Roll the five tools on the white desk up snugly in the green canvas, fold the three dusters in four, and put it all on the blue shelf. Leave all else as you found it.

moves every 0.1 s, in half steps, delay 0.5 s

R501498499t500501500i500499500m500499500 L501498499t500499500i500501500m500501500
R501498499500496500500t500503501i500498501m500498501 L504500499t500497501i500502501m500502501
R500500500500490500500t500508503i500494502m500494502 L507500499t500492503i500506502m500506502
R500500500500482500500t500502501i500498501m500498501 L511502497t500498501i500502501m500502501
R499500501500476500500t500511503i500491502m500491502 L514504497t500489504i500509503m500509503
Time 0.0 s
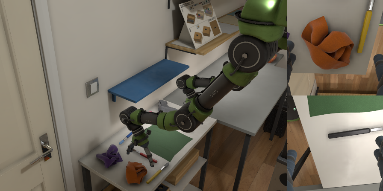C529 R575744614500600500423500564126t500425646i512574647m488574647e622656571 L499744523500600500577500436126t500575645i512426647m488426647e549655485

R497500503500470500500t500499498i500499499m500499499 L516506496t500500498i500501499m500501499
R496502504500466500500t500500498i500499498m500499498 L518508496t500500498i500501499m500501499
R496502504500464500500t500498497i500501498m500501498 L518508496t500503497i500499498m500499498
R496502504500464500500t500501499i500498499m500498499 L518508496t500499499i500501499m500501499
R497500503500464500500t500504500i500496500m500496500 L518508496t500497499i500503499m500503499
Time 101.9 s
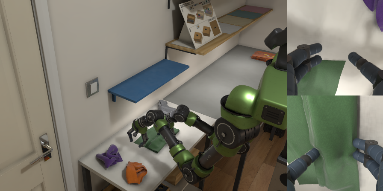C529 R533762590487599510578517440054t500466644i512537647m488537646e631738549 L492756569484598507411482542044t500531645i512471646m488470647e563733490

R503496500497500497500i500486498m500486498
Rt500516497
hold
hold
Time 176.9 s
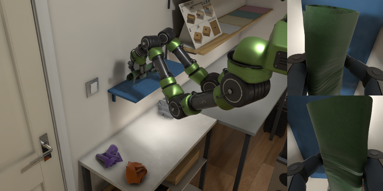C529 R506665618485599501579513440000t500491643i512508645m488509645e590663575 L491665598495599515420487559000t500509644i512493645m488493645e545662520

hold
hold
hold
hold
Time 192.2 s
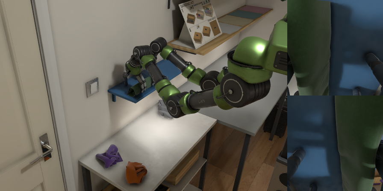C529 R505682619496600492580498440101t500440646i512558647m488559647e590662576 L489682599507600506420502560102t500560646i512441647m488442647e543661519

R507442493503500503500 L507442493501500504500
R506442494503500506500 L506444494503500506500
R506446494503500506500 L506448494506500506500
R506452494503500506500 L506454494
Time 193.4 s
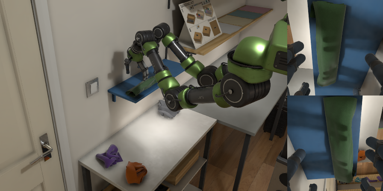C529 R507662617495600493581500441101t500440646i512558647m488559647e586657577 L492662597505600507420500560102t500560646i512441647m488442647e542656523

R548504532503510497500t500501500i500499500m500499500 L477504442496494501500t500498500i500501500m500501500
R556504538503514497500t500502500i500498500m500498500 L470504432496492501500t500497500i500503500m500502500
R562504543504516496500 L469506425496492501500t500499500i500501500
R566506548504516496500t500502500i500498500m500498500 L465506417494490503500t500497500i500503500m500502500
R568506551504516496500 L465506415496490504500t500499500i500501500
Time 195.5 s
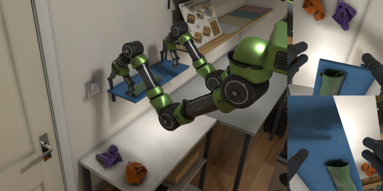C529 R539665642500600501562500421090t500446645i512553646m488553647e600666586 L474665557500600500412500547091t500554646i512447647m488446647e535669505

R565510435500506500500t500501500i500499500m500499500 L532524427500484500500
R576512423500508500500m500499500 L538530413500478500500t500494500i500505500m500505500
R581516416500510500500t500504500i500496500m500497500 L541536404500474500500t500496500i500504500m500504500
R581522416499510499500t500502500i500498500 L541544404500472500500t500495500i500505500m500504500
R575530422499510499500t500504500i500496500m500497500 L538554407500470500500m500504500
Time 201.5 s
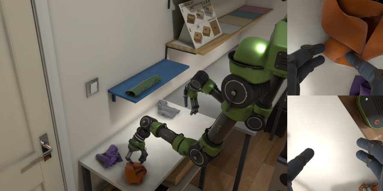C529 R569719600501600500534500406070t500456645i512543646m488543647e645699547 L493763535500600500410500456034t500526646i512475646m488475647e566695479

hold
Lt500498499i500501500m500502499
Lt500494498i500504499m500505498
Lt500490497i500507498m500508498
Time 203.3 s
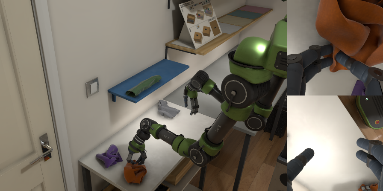C529 R569719600501600500534500406070t500456645i512543646m488543647e645699547 L493766535500600500410500456001t500508642i512490644m488492644e566695479

Lt500497500
Li500503499m500504499
Lt500496499
Li500504499m500504498
hold
Lm500505499
hold
Lt500496498
Lt500495498m500505498
hold
R500500497500500503500 L503486500500502500500
R499500493497498508500 L507464499i500504499
R497502489494498514500 L511440500500506500500
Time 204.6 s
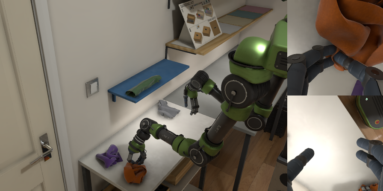C529 R569719600501600500534500406070t500456645i512543646m488543647e645699547 L493766535500600500410500456000t500507643i512493644m488493645e566695479

R496502487491496520500 L516424499500508500500
R496502487490496524500 L517412500500508500500
R495502486488494525500 L518404502500508500500
R493502484488494525500 L521400505501512499500
R495504483487494527500 L525398506503518497500
R493504482488496528500 L528398509504522496500
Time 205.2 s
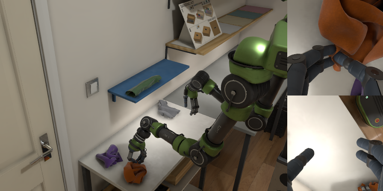C529 R569719600496600498535500406070t500456645i512543646m488543647e647699546 L494760536500600500409500458000t500507643i512493645m488493645e567696477

R493504482488496528500 L530398510506526494500
R493504482488496528500 L532398513507528496500
R495504483487494527500 L532398513507528496500
R495504483487494527500 L532398516507528496500
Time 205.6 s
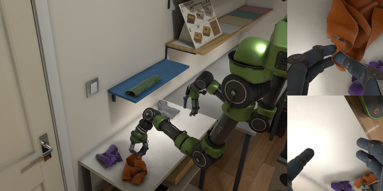C529 R567720597484598492538499408070t500456645i512543646m488543647e651700544 L497746536500600501407500463000t500507643i512493645m488493645e569696476

R495504483487494527500 L532398516507528496500
R492504483488494528500 L534398518509528494500
R492506483488494528500 L535400519509528494500
R492506483488496528500 L535402522509530494500
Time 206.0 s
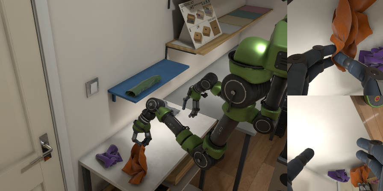C529 R566720594470594485541498409070t500456645i512543646m488543647e656700541 L502730538502600504403503476000t500507643i512493645m488493645e570696476

R493506482487496527500 L538404525511532495500
R495504483487496527500 L538406527513534496500
R493504484488494528500 L538408530516536496500
R493504484490494527500 L539412532516538496500
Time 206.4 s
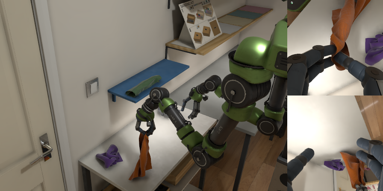C529 R564721592457588477544498410070t500456645i512543646m488543647e661700537 L506714541505600507401506491000t500507643i512493645m488493645e568696478

R493504484490494527500 L536418532517538495500
R493504484490496524500 L535424530516536496500
R495504486490496521500 L532432527513530496500
R496502487493498515500 L527446522510522496500
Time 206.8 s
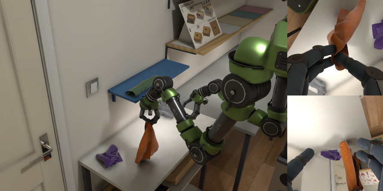C529 R563722589446579470547498412070t500456645i512543646m488543647e664699534 L512700545509599512401509508000t500507643i512493645m488493645e566694482

R499502493 L518466513506512497500
hold
hold
hold
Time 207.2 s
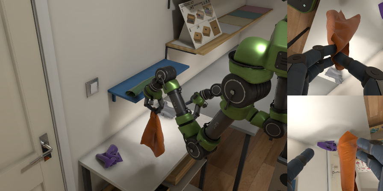C529 R561723587437569464549500413070t500456645i512543646m488543647e666699531 L518687551514597518404509528000t500507643i512493645m488493645e563691487

hold
hold
hold
hold
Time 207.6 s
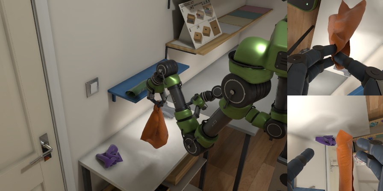C529 R561723586434564462550500413070t500456645i512543646m488543647e666699531 L520682553517597520407509535000t500507643i512493645m488493645e561690489

hold
hold
hold
hold
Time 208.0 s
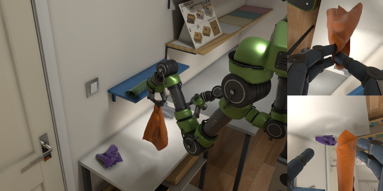C529 R561723586434564462550500413070t500456645i512543646m488543647e666699530 L520682553517597520407509535000t500507643i512493645m488493645e561690489

hold
hold
hold
hold
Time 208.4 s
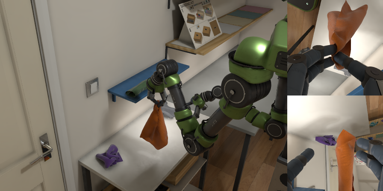C529 R561723586434564462550500413070t500456645i512543646m488543647e666699531 L520682553517597520407509535000t500507643i512493645m488493645e561690489

hold
hold
hold
hold
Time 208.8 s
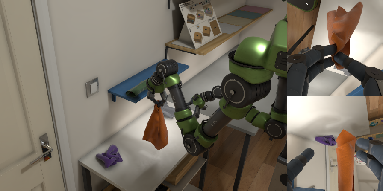C529 R561723586434564462550500413070t500456645i512543646m488543647e666699531 L520682553517597520407509535000t500507643i512493645m488493645e561690489

hold
hold
hold
hold
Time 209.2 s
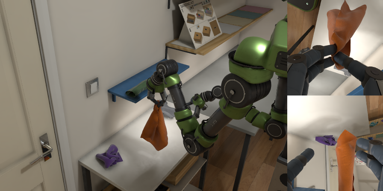C529 R561723586434564462550500413070t500456645i512543646m488543647e666699531 L520682553517597520407509535000t500507643i512493645m488493645e561690489

hold
hold
hold
hold
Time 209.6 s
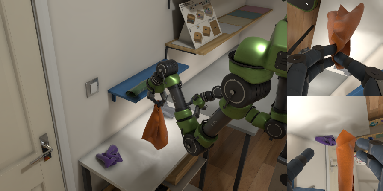C529 R561723586434564462550500413070t500456645i512543646m488543647e666699531 L520682553517597520407509535000t500507643i512493645m488493645e561690489

hold
hold
hold
hold
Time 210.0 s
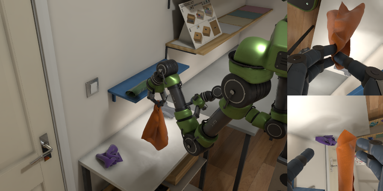C529 R561723586434564462550500413070t500456645i512543646m488543647e666699531 L520682553517597520407509535000t500507643i512493645m488493645e561690489

hold
hold
hold
hold
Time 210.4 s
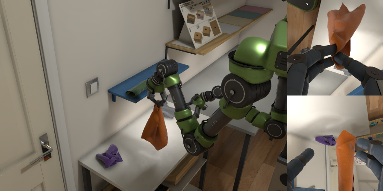C529 R561723586434564462550500413070t500456645i512543646m488543647e666699531 L520682553517597520407509535000t500507643i512493645m488493645e561690489

hold
hold
hold
hold
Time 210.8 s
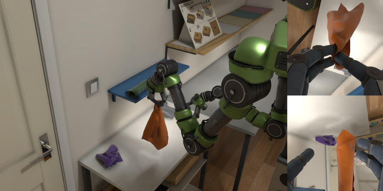C529 R561723586434564462550500413070t500456645i512543646m488543647e666699531 L520682553517597520407509535000t500507643i512493645m488493645e561690489

hold
hold
hold
hold
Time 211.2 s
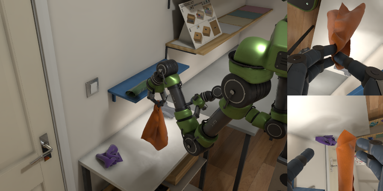C529 R561723586434564462550500413070t500456645i512543646m488543647e666699531 L520682553517597520407509535000t500507643i512493645m488493645e561690489

hold
hold
hold
L500500500503494500500
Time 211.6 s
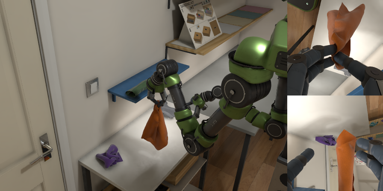C529 R561723586434564462550500413070t500456645i512543646m488543647e666699531 L520682553517597520407509535000t500507643i512493645m488493645e561690489

L499502504504486501500
L496504507507474502500
L496506510508466500500
L496506510510460502500
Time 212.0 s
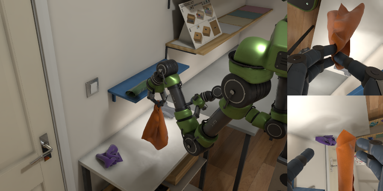C529 R561723586434564462550500413070t500456645i512543646m488543647e666699531 L520682553517597520407509535000t500507643i512493645m488493645e561690489

L496508513510458502500
L496508513511458503500
L496508513511458503500
L496508513511458503500
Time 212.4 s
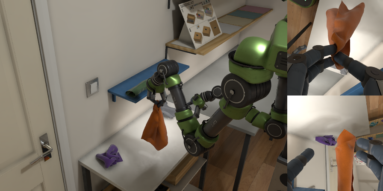C529 R561723586434564462550500413070t500456645i512543646m488543647e666699531 L520682554514596524404508525000t500507643i512493645m488493645e562691489

L496508513511458500500
L496508513511458500500
L496508513511458500500
L496508513510458502500
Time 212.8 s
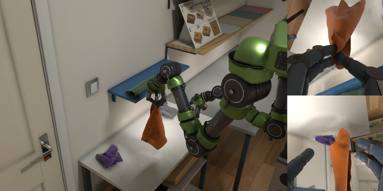C529 R561723586434564462550500413070t500456645i512543646m488543647e666699531 L519684557507594532400506504000t500507643i512493645m488493645e565692488

L496508513510458502500
L496508513511456503500
L496508513511456503500
L497508514511458503500
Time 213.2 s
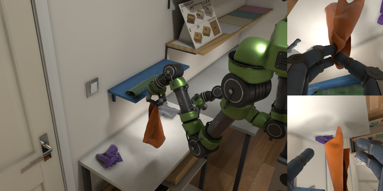C529 R561723586434564462550500413070t500456645i512543646m488543647e666699531 L517685559499592538402506481000t500507643i512493645m488493645e567692488

L496508513510458502500
L497506511508466500500
L497504508508472500500
hold
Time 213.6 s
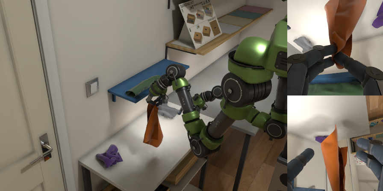C529 R561723586434564462550500413070t500456645i512543646m488543647e666699531 L516686562488590542409507460000t500507643i512493645m488494645e569693488

L500500500503490500500
hold
hold
L501498499
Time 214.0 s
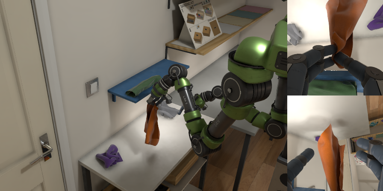C529 R561723586434564462550500413070t500456645i512543646m488543647e666699531 L515688564479588543418509443000t500507643i512493645m488494645e570692490

hold
hold
hold
hold
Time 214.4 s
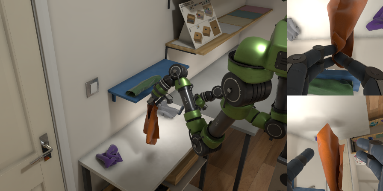C529 R561723586434564462550500413070t500456645i512543646m488543647e666699531 L515688564477587543421510439000t500507643i512493645m488494645e570692490

hold
hold
hold
hold
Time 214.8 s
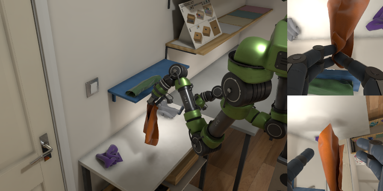C529 R561723586434564462550500413070t500456645i512543646m488543647e666699531 L515688564477587543421510439000t500507643i512493645m488494645e570692490

hold
hold
hold
hold
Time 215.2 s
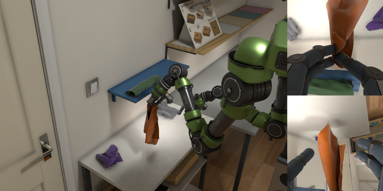C529 R561723586434564462550500413070t500456645i512543646m488543647e666699531 L515688564477587543421510439000t500507643i512493645m488494645e570692490

hold
hold
hold
hold
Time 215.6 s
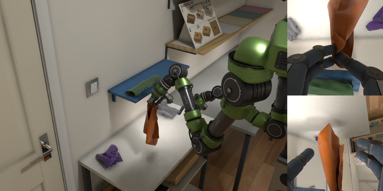C529 R561723586434564462550500413070t500456645i512543646m488543647e666699531 L515688564477587543421510439000t500507643i512493645m488494645e570692490

hold
hold
hold
hold
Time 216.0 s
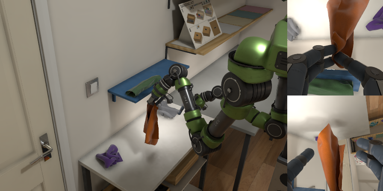C529 R561723586434564462550500413070t500456645i512543646m488543647e666699531 L515688564477587543421510439000t500507643i512493645m488494645e570692490

hold
hold
hold
hold
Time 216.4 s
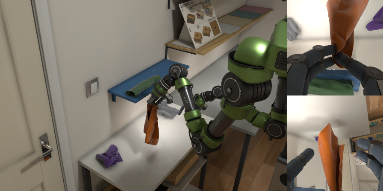C529 R561723586434564462550500413070t500456645i512543646m488543647e666699531 L515688564477587543421510439000t500507643i512493645m488494645e570692490

hold
hold
hold
hold
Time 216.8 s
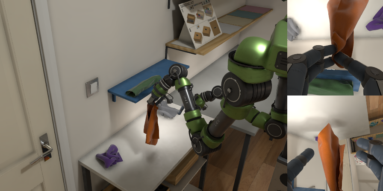C529 R561723586434564462550500413070t500456645i512543646m488543647e666699531 L515688564477587543421510439000t500507643i512493645m488494645e570692490

hold
hold
hold
hold
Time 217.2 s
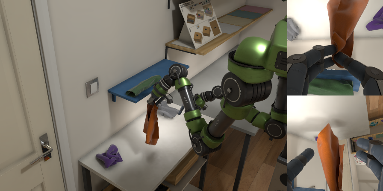C529 R561723586434564462550500413070t500456645i512543646m488543647e666699531 L515688564477587543421510439000t500507643i512493645m488494645e570692490

hold
hold
hold
hold
R490498487500502500500t500502500i500499500m500499500
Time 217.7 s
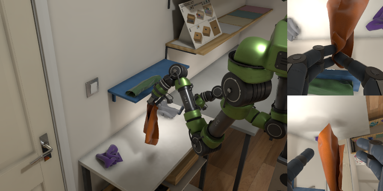C529 R561723586434564462550500413070t500456645i512543646m488543647e666699531 L515688564477587543421510439000t500507643i512493645m488494645e570692490

R481500474500506503500t500505500i500496500m500496500
R465500458500512503500t500502500i500498500m500499500
R456502448499516504500t500505500i500495500m500495500
R449500441499518504500t500501500i500499500m500499500
R444500437498520507500t500505500i500496500m500496500
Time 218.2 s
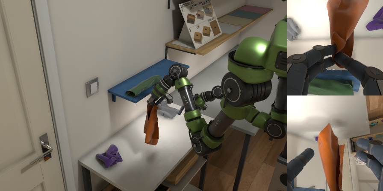C529 R560723586434565462550500413070t500456645i512543646m488543647e666699531 L515688564477587543421510439000t500507643i512493645m488494645e570692490

R444500434498520507500t500503500m500497500
R444502434498520507500
R444502434498520507500t500507499i500495500m500495499
R443502435498520507500t500505500m500495500
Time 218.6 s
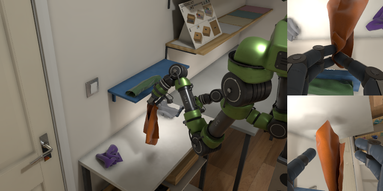C529 R554723579430563466543500410062t500460645i512539646m488539647e670698531 L515688564477587543421510439000t500507643i512493645m488494645e570692490

R443500435498522507500i500495500m500495500
R446500438498520507500i500499500m500499500
R453500445499518504500t500505500i500496500m500496500
R462500458499514504500t500501500i500499500m500499500
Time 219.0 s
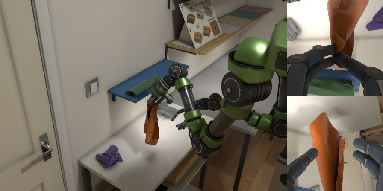C529 R545724569425561474533500406056t500464645i512537646m488536646e672698534 L515688564477587543421510439000t500507643i512493645m488494645e570692490

R478498474t500505499i500496500m500495500
R489498486t500498500i500499500m500499500
hold
Rm500501500
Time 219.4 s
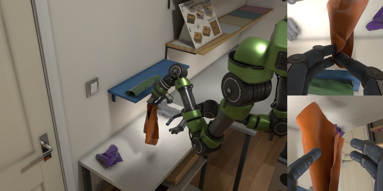C529 R537724560421558481523500403047t500468645i512533646m488532646e670699538 L515688564477587543421510439000t500507643i512493645m488494645e570692490

hold
hold
R494504497t500502500i500499500m500499500
R486510497t500505499i500496499m500496499
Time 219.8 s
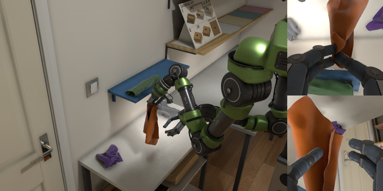C529 R534724557420557484519500402043t500470645i512531646m488530646e668699539 L515688564477587543421510439000t500507643i512493645m488494645e570692490

R476518495t500501500i500499500m500499500
R468522492t500503500i500497500m500497500
R463526491
R461528491t500504500i500496500m500496500
R458530491t500504500i500496500m500496500
R459528489t500504500i500496500m500496500
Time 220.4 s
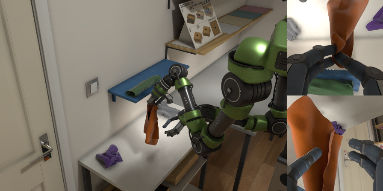C529 R532725557420557484519500402041t500471645i512529646m488528646e666699540 L515688564477587543421510439000t500507643i512493645m488494645e570692490

R463524491t500501500i500500501m500500501
R473520492t500504500i500497500m500498500
Rt500501500i500498500
Rt500503499i500497499m500497499
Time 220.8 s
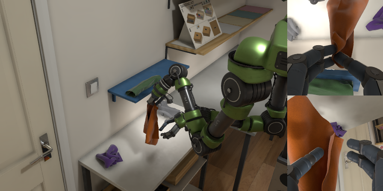C529 R527729556420557484519500402035t500473645i512526646m488526646e660700540 L515688564477587543421510439000t500507643i512493645m488494645e570692490

Rt500499500i500500501m500500501
Ri500499500m500499500
hold
Ri500499500
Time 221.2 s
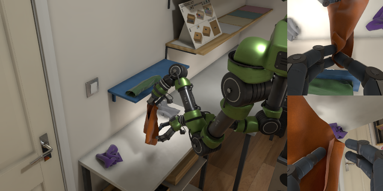C529 R521733554420557484519500402030t500477645i512524647m488524647e655700541 L515688564477587543421510439000t500507643i512493645m488494645e570692490

Rt500503501i500496500m500496500
Ri500495500m500496500
Rt500504500i500495500m500496500
Rt500505500i500495500m500495500
Rt500506500i500495500
Ri500495500m500496500
Rt500505500i500495500m500495500
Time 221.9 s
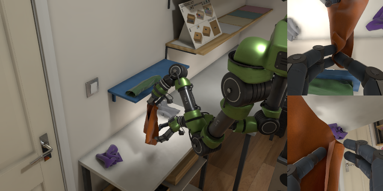C529 R520734554420557484519500402026t500478645i512521647m488521646e655700541 L515688564477587543421510439000t500507643i512493645m488494645e570692490

Rt500506500i500495500m500495500
Ri500495500m500495500
Rt500506500i500495500m500495500
Rt500506500i500495500m500495500
